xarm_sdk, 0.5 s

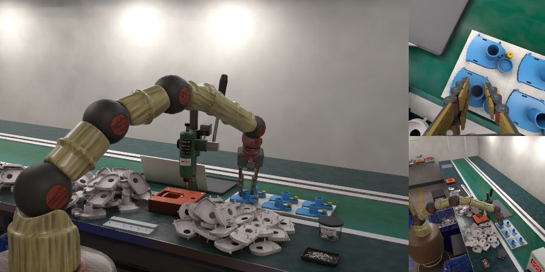R 877 -187 56, 32 17 -93, 42 -91 -2, 27. Base. Camera -725 -763 596, 89 42 -20, 43 -90 3
arm.set_servo_cartesian([876.8, -186.9, 56.1, -179.0, -21.3, 24.5])
arm.set_gripper_position(176)
base.move(0.0, 0.0, 0.0)

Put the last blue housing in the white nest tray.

arm.set_servo_cartesian([876.6, -186.5, 49.1, -179.4, -24.1, 24.7])
arm.set_gripper_position(104)
base.move(-0.2, 0.1, 0.0)
